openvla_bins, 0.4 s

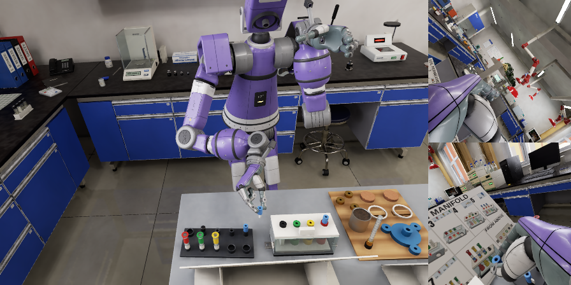R 139 200 857, 38 88 -29, -91 29 -31, 3, tips 15 34 124, 16 59 125, 7 44 63, -10 42 56. L 264 -246 668, -59 44 -68, -81 -26 53, 96, tips 15 12 123, 21 -106 124, 4 -106 125, -13 -107 122. Base. Camera 1670, -7 -81 -58

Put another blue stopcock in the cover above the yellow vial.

193 118 107 128 125 125 0 128 128 128 128 128 128 128 129 128 128 129 127 128 128 128 128 128 128 255 128 128 128 128 128 128 128 128 128 128 128 128 128 128 128
